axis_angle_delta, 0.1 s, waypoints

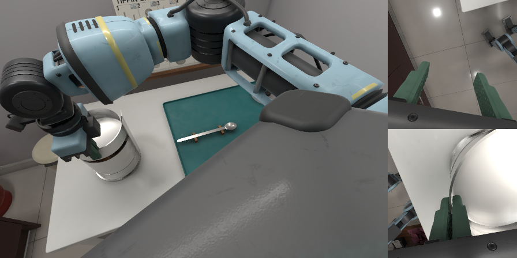R 473 19 184, 0 1 -100, 94 -34 0, 3. L 368 339 317, -1 0 -100, -74 -67 0, 62. Base. Head -39 54. Camera 159 -46 568, 46 -37 -81, -63 -78 0

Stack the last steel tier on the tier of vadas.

right position: 0.0 0.0 -1.3; rotation: -0.33 -0.94 -0.08 0.2; gripper: 0.0
left position: 0.0 0.0 0.0
base: 0.0 0.0 0.0
head: 0.7 0.0
